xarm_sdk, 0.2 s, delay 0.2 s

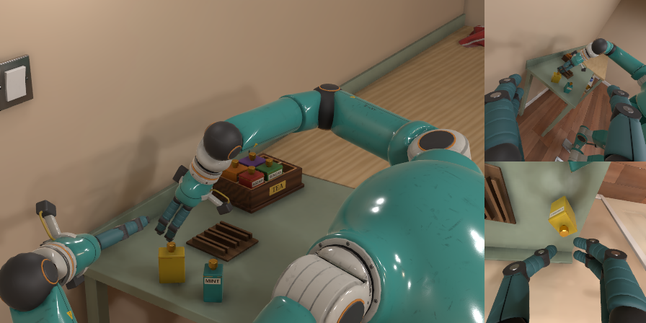R 556 -49 124, 47 9 -88, -20 98 0, 25, tips 0 -22 146, 12 20 147, -12 20 147. L 431 283 300, 37 -89 -27, -81 -45 38, 126, tips 0 75 145, 12 -74 147, -12 -74 147. Base. Camera -337 1046 918, 50 -76 -42, -83 -56 1
right.set_servo_cartesian([555.9, -49.4, 123.7, -179.8, 28.3, -168.2])
right.set_gripper_position(168)
right.move_thumb(0.0, -21.7, 145.9)
right.move_index(11.5, 20.4, 147.0)
right.move_middle(-11.5, 20.3, 146.9)
left.set_servo_cartesian([431.2, 282.7, 300.3, 125.5, -62.0, -9.8])
left.set_gripper_position(850)
left.move_thumb(0.0, 75.2, 145.4)
left.move_index(11.5, -74.1, 146.5)
left.move_middle(-11.5, -74.1, 146.5)
base.move(0.0, 0.0, 0.0)

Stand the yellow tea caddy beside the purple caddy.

right.set_servo_cartesian([556.5, -49.3, 121.9, -179.7, 26.1, -167.9])
right.set_gripper_position(167)
right.move_thumb(0.0, -21.8, 145.9)
right.move_index(11.5, 20.1, 147.1)
right.move_middle(-11.5, 20.4, 146.9)
left.set_servo_cartesian([430.9, 282.7, 300.5, 125.5, -62.0, -9.8])
